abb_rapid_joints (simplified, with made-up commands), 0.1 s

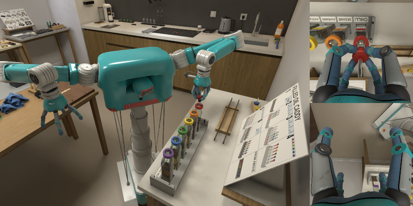R joints 76 100 -51 122 115 -99 -46, 331 -393 1140, 0 0 -100, 0 100 0, 126, tips 0 -73 123, 72 0 123, 0 72 123, -72 0 123. L joints 106 89 -84 138 -66 84 -115, 297 281 1097, 0 1 -100, -100 5 0, 26, tips 0 18 123, 20 0 122, 0 -22 123, -19 0 122. Torso joints 472. Base. Camera 1010 -206 1627, -78 25 -57, 32 95 -2
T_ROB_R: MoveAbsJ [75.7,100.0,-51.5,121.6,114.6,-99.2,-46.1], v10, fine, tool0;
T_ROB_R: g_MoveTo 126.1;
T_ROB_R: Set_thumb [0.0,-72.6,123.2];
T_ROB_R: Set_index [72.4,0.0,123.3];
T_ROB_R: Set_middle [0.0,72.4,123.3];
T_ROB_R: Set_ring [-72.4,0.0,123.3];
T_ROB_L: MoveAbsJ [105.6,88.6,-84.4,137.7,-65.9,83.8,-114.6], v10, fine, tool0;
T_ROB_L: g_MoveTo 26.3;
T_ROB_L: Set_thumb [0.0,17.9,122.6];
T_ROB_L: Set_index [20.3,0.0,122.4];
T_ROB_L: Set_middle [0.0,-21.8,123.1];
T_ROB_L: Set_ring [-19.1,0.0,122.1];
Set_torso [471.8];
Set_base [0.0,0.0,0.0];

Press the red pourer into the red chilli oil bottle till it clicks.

T_ROB_R: Set_thumb [0.0,-72.5,123.2];
T_ROB_R: Set_index [72.3,0.0,123.3];
T_ROB_R: Set_middle [0.0,72.3,123.3];
T_ROB_R: Set_ring [-72.3,0.0,123.3];
T_ROB_L: MoveAbsJ [105.1,88.7,-84.6,138.1,-66.6,83.3,-114.4], v30, fine, tool0;
T_ROB_L: g_MoveTo 11.6;
T_ROB_L: Set_thumb [0.0,-6.2,108.1];
T_ROB_L: Set_index [-12.5,0.0,100.2];
T_ROB_L: Set_middle [0.0,13.6,99.6];
T_ROB_L: Set_ring [11.8,0.0,102.1];
